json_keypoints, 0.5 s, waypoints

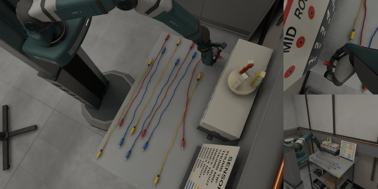R 732 238 42, 55 61 -58, -15 -61 -78, 1, tips 18 35 106, 19 57 107, 6 45 62. Base. Camera 642 -305 945, -22 25 -94, 94 33 -13
{"arm": {"points": [666.8, 165.5, 111.7, 734.0, 244.6, 50.5, 730.9, 231.8, 34.1], "thumb": [18.0, 35.1, 105.6], "index": [19.4, 57.1, 107.2], "middle": [6.4, 45.2, 61.8]}, "base": [0.0, 0.0, 0.000]}

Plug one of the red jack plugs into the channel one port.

{"arm": {"points": [674.2, 165.9, 109.4, 741.2, 244.9, 48.0, 738.2, 232.7, 32.4], "thumb": [19.1, 43.1, 101.7], "index": [20.4, 49.7, 103.3], "middle": [6.5, 45.2, 62.9]}}
